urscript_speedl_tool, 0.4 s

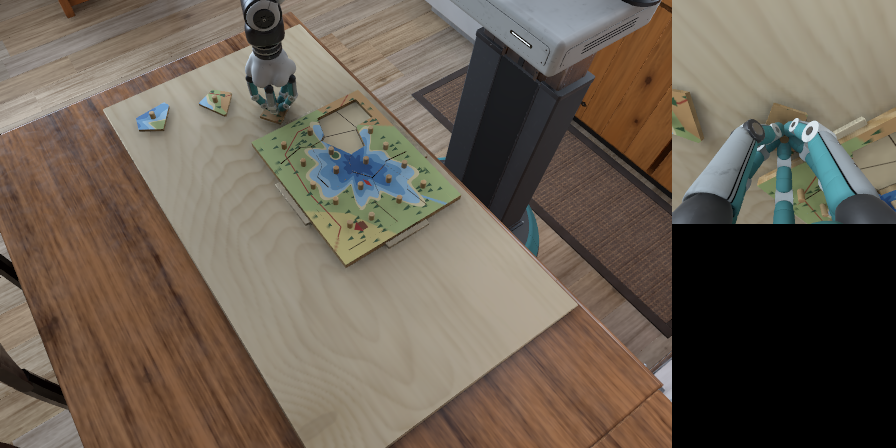R -147 870 869, 0 100 0, 56 0 -83, 8, tips 0 -11 147, 11 -3 147, 7 10 146, -7 10 147, -11 -3 147. Base. Camera 907, -1 85 53, 100 1 0

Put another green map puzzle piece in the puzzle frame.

speedl(in_tool([0.016, 0.013, -0.065, 0.00, 0.00, 0.24]), a=5)
rq_move(255)
set_thumb([0.000, 0.000, 0.000])
set_index([0.000, 0.000, 0.000])
set_middle([0.000, 0.000, 0.000])
set_ring([0.000, 0.000, 0.000])
set_little([0.000, 0.000, 0.000])
set_base([0.000, 0.000, 0.000])
